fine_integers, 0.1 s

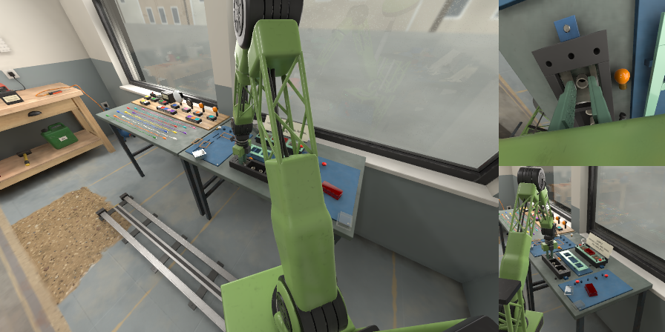R 721 11 845, 0 1 -100, 67 -74 -1, 22. Base. Head -16 42. Camera 20 172 1474, 71 -20 -67, -28 -96 0
72113,1059,84495,-29244,-11272,31,2223,0,0,0,-2793,7347

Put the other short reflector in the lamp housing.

72553,1869,86495,-29044,-11780,33,1923,-7,-8,-1,-2801,7345
